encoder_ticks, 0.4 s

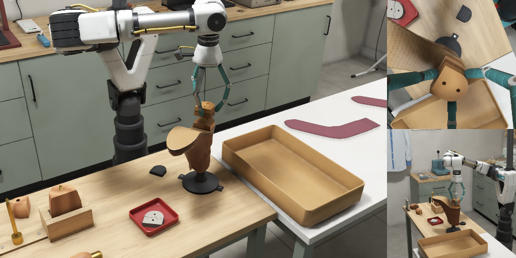R joints 115 16 -95 85 -70 93 125, 490 64 262, 1 0 -100, -56 83 -1, 47, tips 0 -29 199, 25 16 199, -26 16 199. Torso joints 323. Camera 1449 -531 862, -74 43 -51, 49 87 1
3352,2229,971,3020,1248,3107,3469,47,0,-29,199,25,16,199,-26,16,199,323

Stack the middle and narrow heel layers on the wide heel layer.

3332,2232,960,3035,1230,3085,3477,32,0,-14,195,5,4,192,-4,3,192,323
